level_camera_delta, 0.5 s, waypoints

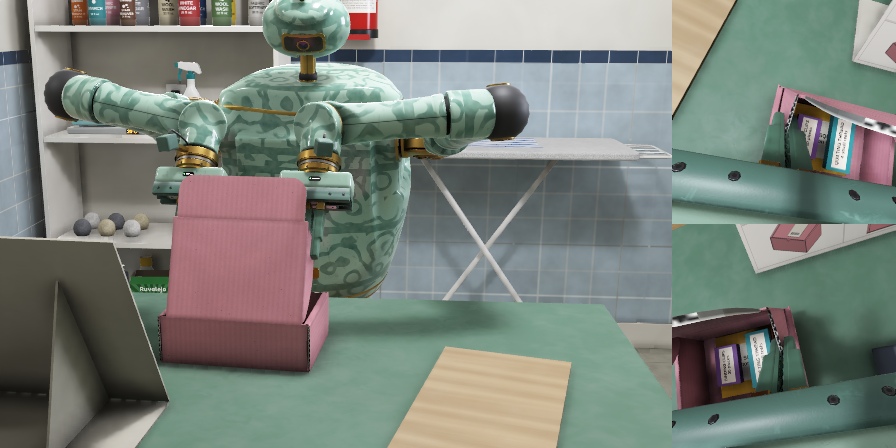R -237 335 1256, -9 81 -57, -98 2 18, 2. L -38 335 1216, -8 83 -56, -99 0 14, 2. Base. Camera 500, 0 24 97, 100 0 0

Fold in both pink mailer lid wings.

R507546532449510503498 L502543532447490515498 B500500500
